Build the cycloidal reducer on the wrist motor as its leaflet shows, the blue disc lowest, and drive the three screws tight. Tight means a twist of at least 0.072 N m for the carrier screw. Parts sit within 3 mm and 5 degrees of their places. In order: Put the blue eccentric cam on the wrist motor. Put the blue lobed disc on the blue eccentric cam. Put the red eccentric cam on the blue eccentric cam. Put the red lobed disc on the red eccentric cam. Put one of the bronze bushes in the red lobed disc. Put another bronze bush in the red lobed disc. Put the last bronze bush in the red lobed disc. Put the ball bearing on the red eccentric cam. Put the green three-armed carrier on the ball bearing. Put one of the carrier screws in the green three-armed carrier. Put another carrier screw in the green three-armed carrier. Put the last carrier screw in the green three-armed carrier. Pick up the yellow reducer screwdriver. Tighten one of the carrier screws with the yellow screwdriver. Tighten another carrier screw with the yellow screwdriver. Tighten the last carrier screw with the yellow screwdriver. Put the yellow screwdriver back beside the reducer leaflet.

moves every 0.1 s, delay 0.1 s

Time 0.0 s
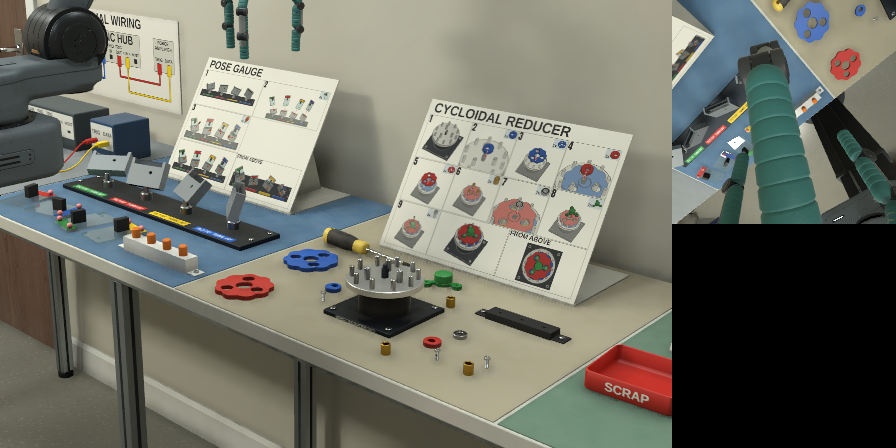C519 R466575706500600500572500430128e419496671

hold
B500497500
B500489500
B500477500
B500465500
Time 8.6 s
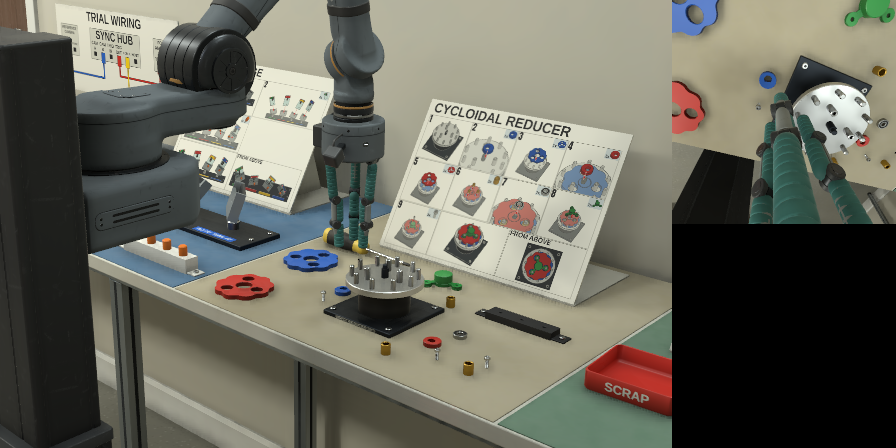C519 R507641640500600500596500528034e495510629

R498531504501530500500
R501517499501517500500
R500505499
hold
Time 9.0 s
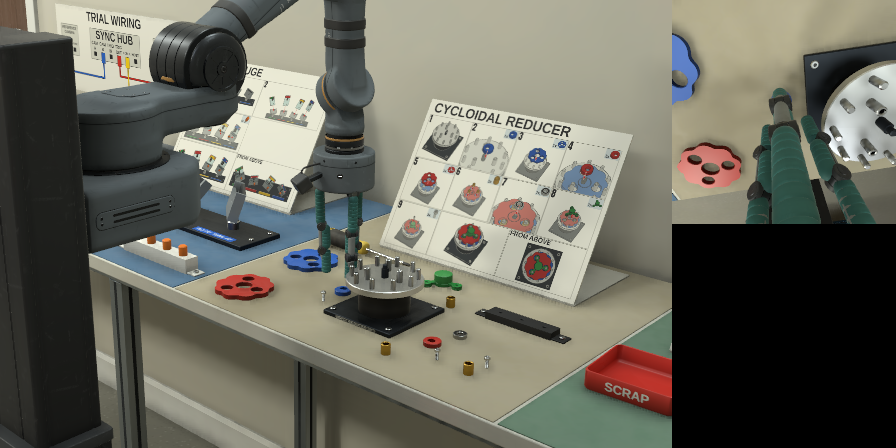C519 R505653643499600500599500484040e498521638

hold
hold
R500500499500500500500
R500503500500502500500
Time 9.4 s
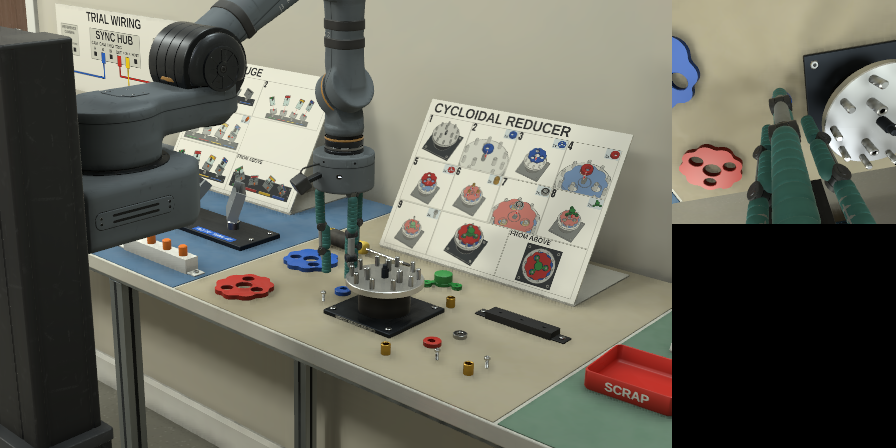C519 R505653644500600500599500483040e498521638

R501507502500506500500
R501513503500507500500
R501517502
R500517500
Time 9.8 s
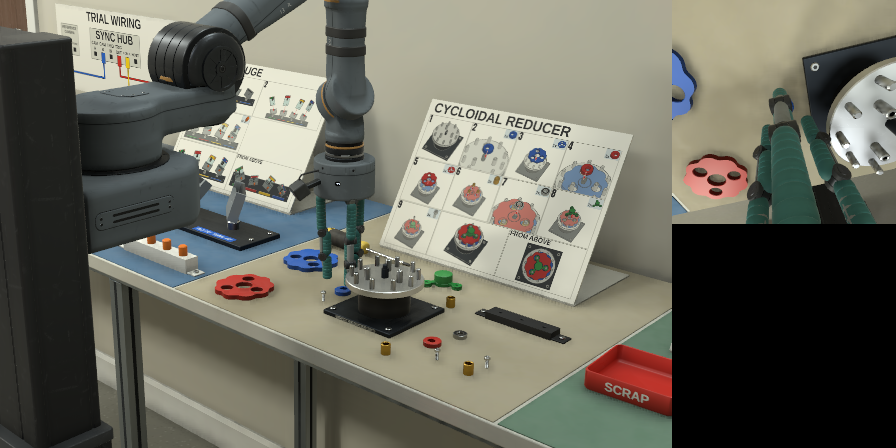C519 R505657644500600500597500476040e499524639

R500514500
R500509500
R500504500
hold
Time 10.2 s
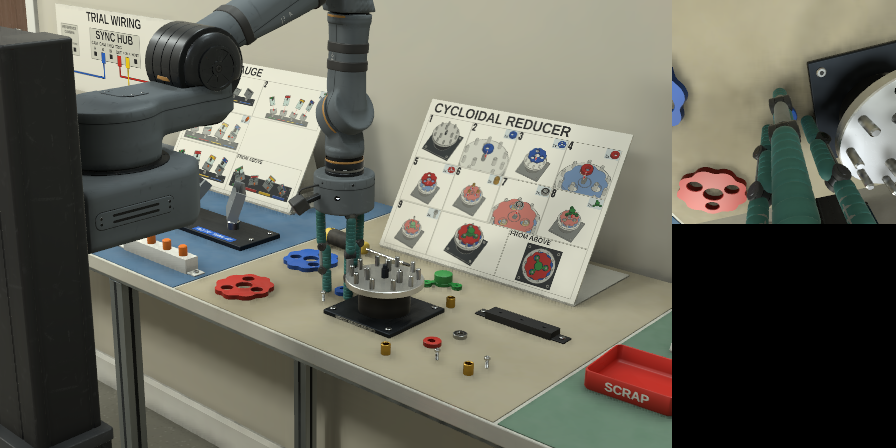C519 R505663644500600500597500476040e501530641

hold
R500499500500501500500
hold
hold
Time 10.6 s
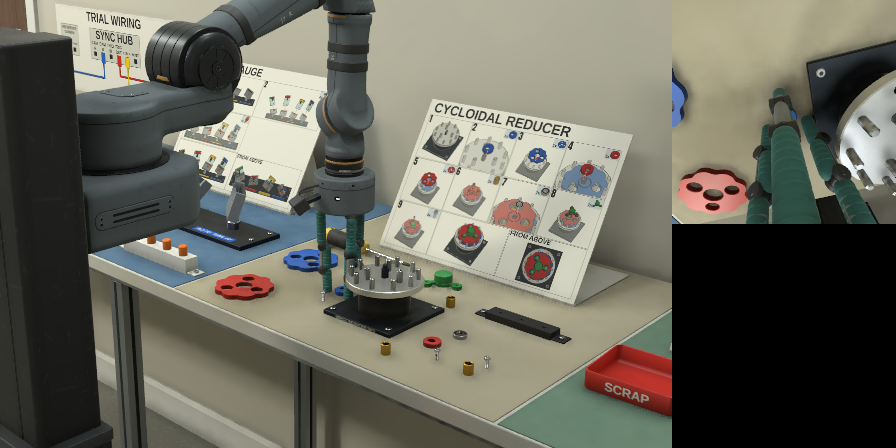C519 R505662644500600500597500476040e501530641

R500500500500500500480
hold
hold
hold
hold
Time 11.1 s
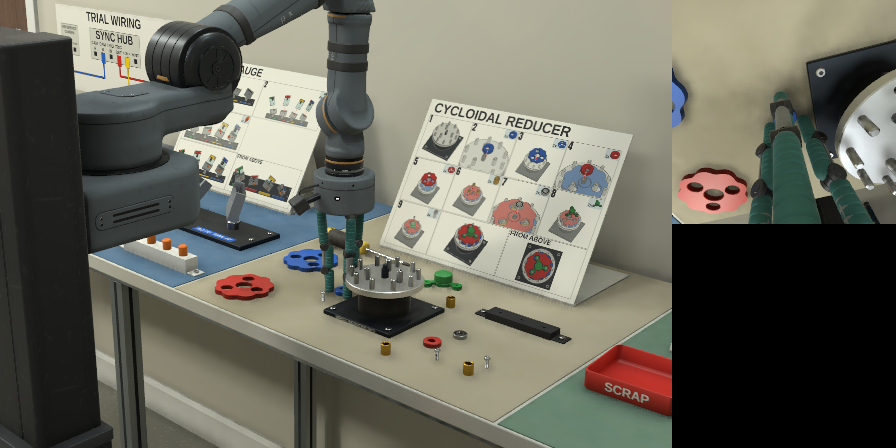C519 R505662644500600500597500476028e501530641

hold
hold
R500500500500500500490
R500493500500499500500
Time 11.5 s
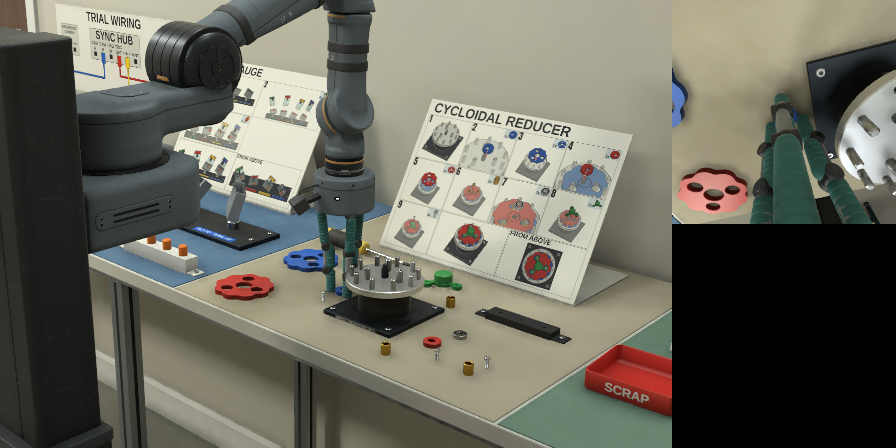C519 R505662644500600500597500476027e501530641

R500479500500497500500
R500466500500488500500
R500458499500473500500
R503458494500461501500
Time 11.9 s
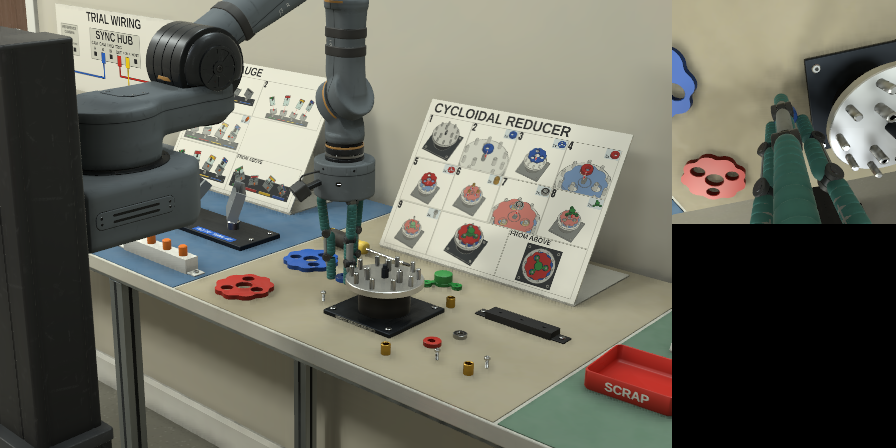C519 R505654644500600500599500483026e498522638

R513466482500455501500e500472465
R523476470500453500500e512482459
R530488461499452500500
R531496460499455501500
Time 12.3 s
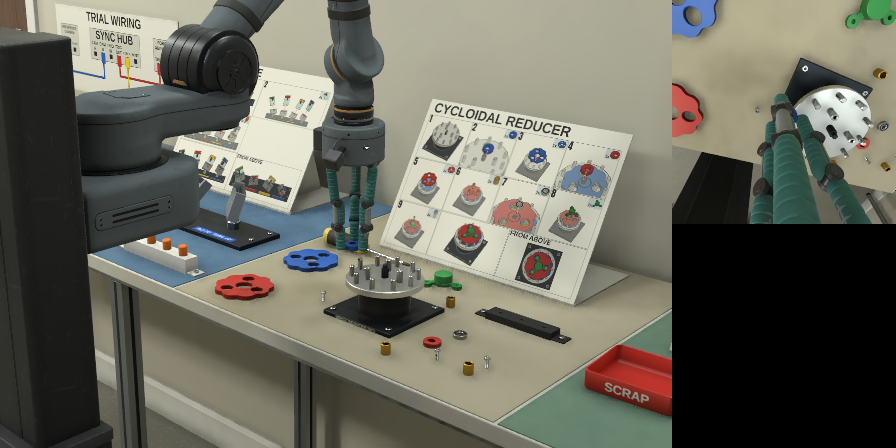C519 R510639638500600501590499544026e497509625

R526499468500463500500
R518499477500473500500
R509499488499486499500
hold
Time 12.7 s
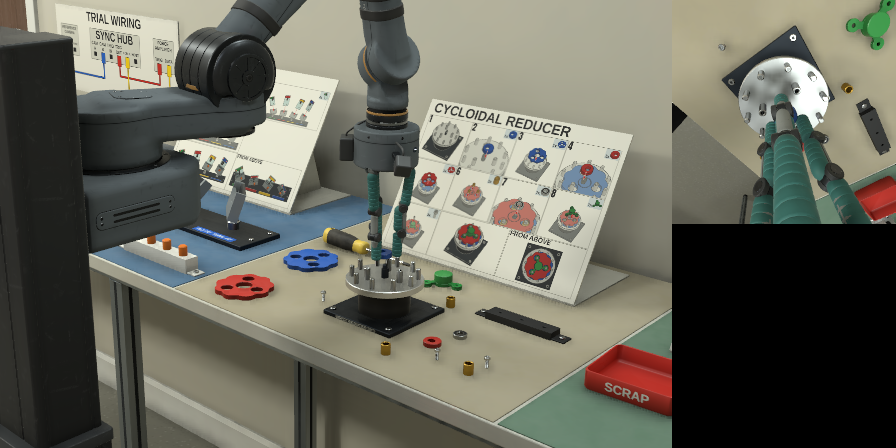C519 R521638623499600501553500585026e505509611

R500500501500499500500
hold
R500500500500500500500
hold
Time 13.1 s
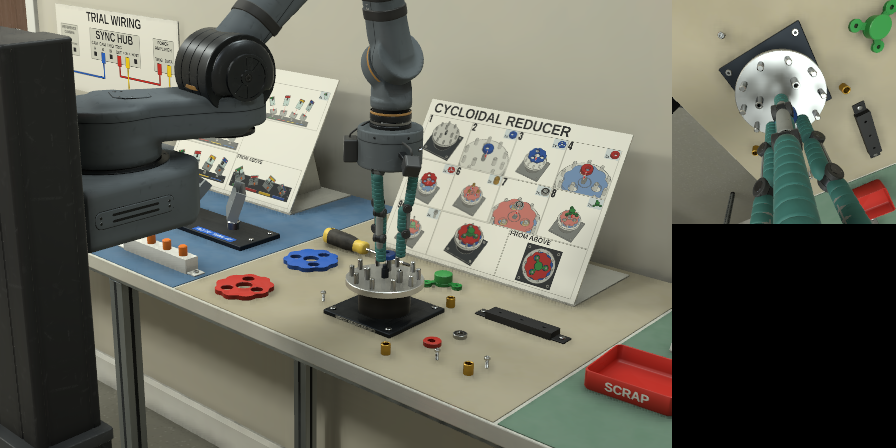C519 R522638623499600500550500587026e505509611

hold
R500501500
R500503500500499500500
R500505501500498500500
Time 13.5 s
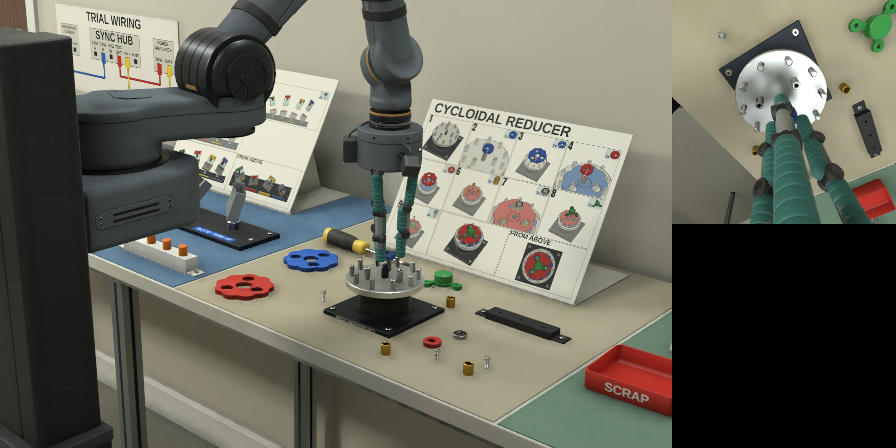C519 R522638623500600500550500587026e505509611

R500506502500498500500
R500506502500498499500
R500505501
R500504500500499500500
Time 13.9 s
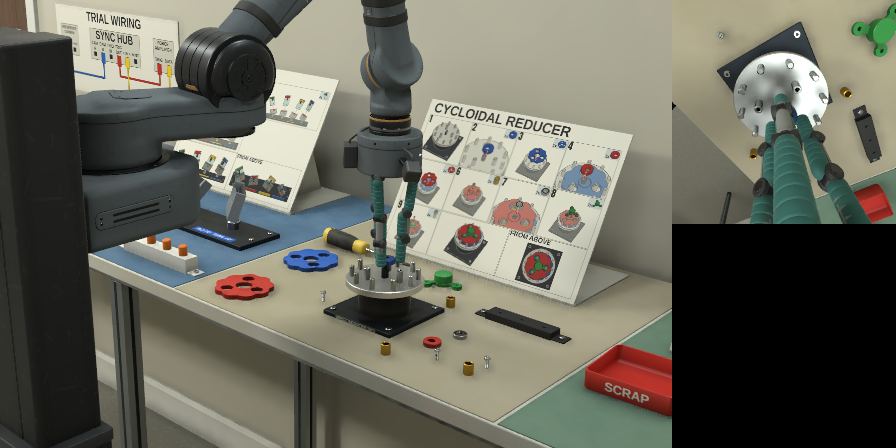C519 R522641623500600500547500588026e506511612

R500504500
R500505500
R500505500
R500505500
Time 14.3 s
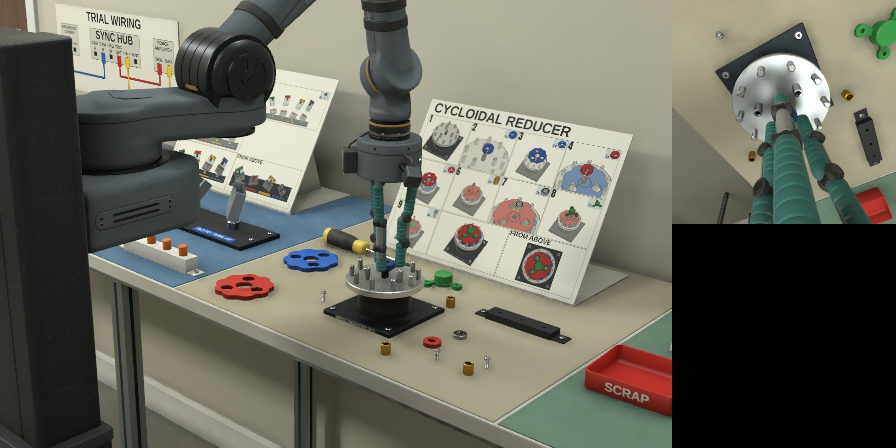C519 R522643623500600500547500588026e508512613

R500505500
R500505500
R500504500
R500504500
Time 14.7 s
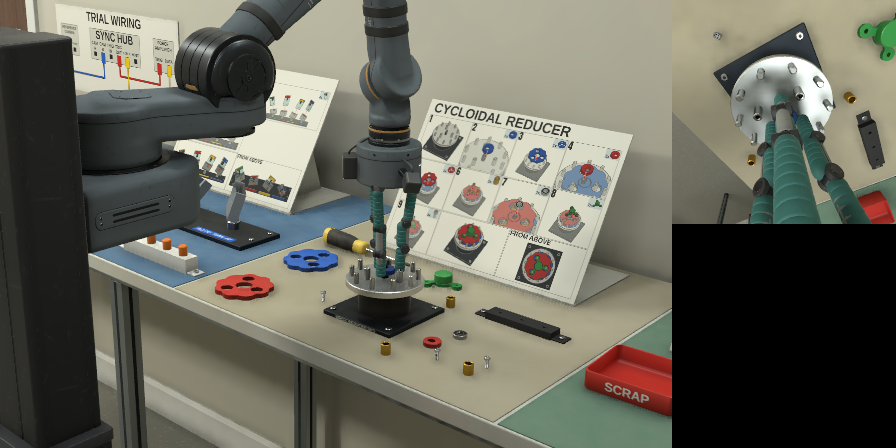C519 R522645623500600500547500588026e509514614

R500505500
R500505500
hold
R500500500
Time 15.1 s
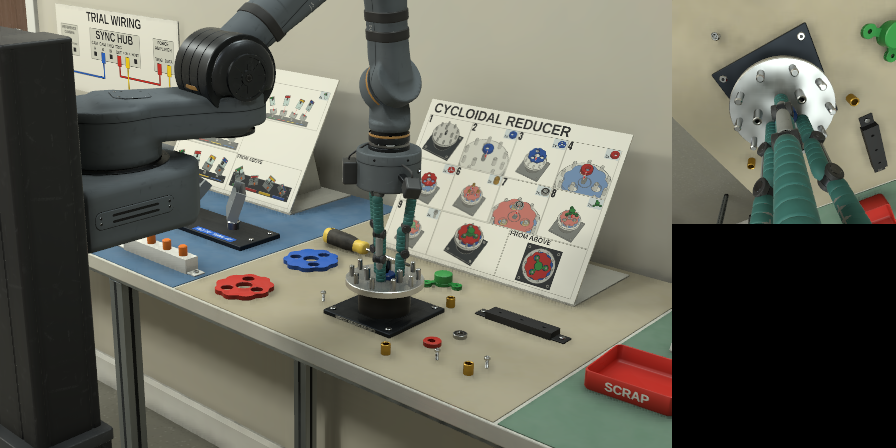C519 R522647623500600500547500588026e510516615

hold
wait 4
R500500500500500500510
R500500500500500500508
hold
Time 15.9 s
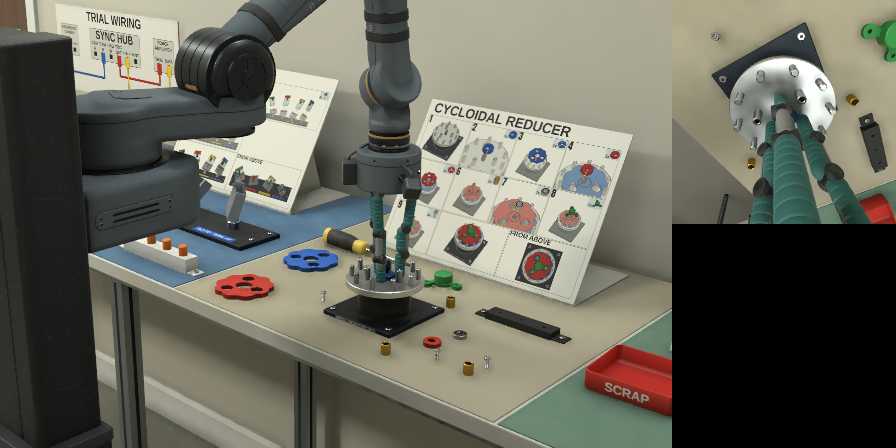C519 R522647623500600500547500588026e510516615

hold
hold
hold
R500485500500500500540
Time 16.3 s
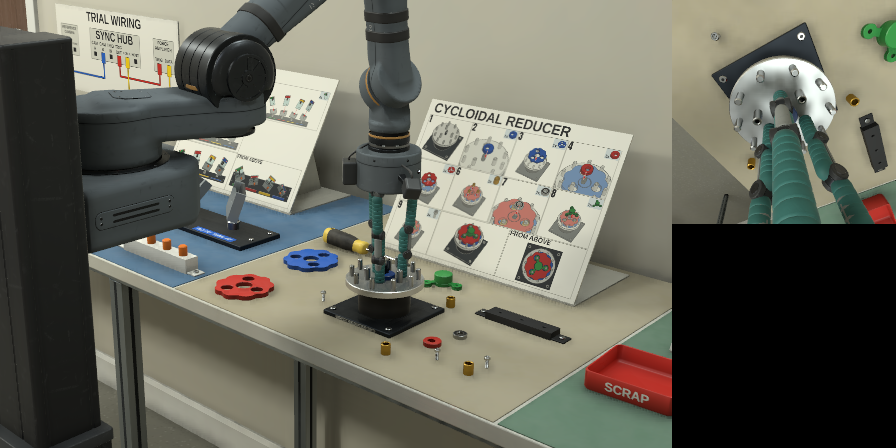C519 R522647623500600500547500588035e510516615

R498472504500501500540
R489475524500503500540
R479488547500505501540
R474497561499506500540
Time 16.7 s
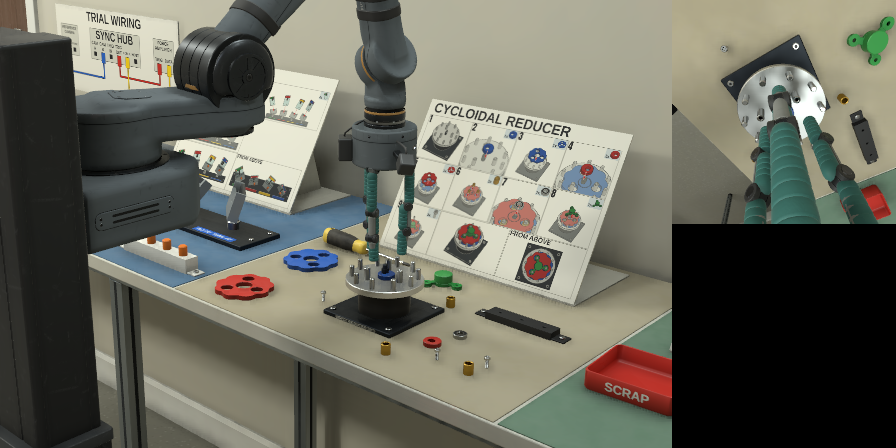C519 R519638630500600501549499587050e504510614

R474500562499507500540
R473503560500507500540
R474509557501506500540
R476522554501506500540
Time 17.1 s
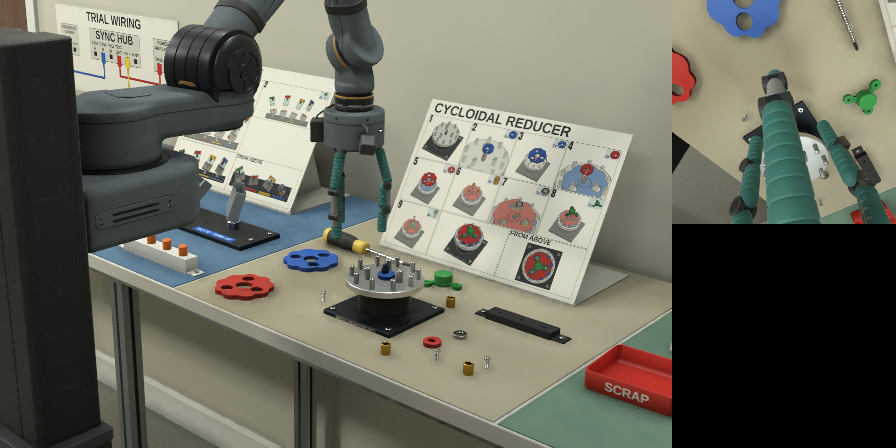C519 R508639656500600499558501582086e492512632

R479533550501506500538
R484532540501505500500
R488524528501504500500
R494513514
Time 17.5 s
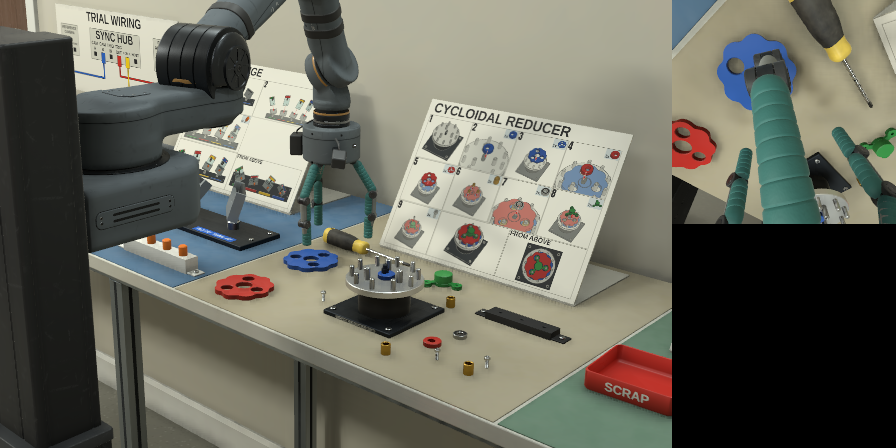C519 R500651675500600498564501576121e486525649

hold
hold
R501500500
R500501501
